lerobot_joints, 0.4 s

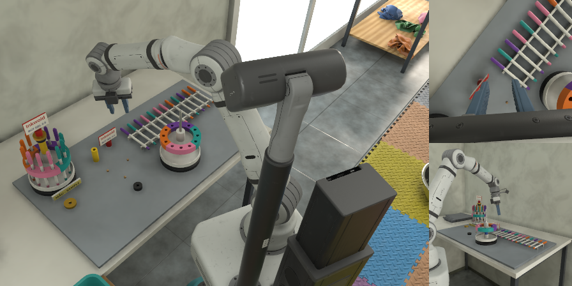R joints -34 27 87 -14 65 61, 561 286 156, 14 -16 -98, -37 -92 9, 36. Torso joints 341. Base. Camera -464 499 1033, 62 -35 -70, -43 -90 6
{"j1.pos": -34.4, "j2.pos": 27.0, "j3.pos": 87.1, "j4.pos": -13.5, "j5.pos": 64.7, "j6.pos": 61.3, "grip.pos": 32, "t1.pos": 341.2, "forward.pos": 0.0, "left.pos": 0.0, "turn_left.pos": 0.0}

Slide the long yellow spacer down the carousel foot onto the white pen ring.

{"j1.pos": -39.8, "j2.pos": 30.9, "j3.pos": 84.5, "j4.pos": -3.2, "j5.pos": 64.1, "j6.pos": 50.4, "grip.pos": 33, "t1.pos": 341.2, "forward.pos": -0.1, "left.pos": 0.0, "turn_left.pos": 0.0}
